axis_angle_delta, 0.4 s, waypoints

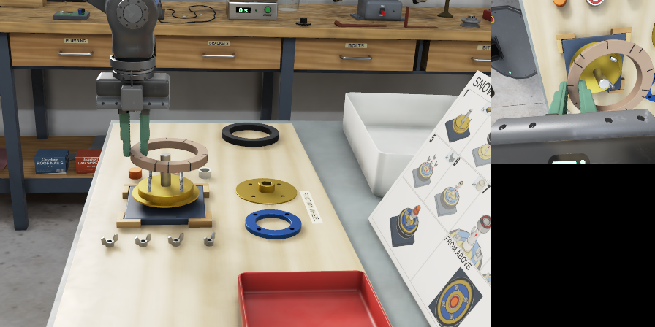R 482 -2 120, 0 0 -100, 100 2 0, 16. Base. Camera 581 -1016 500, 7 93 -37, 100 -7 4

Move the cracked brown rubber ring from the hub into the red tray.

position: 2.3 -3.5 2.8; rotation: 0.00 0.00 -1.00 5.1; gripper: 0.0
base: 0.0 0.0 0.0
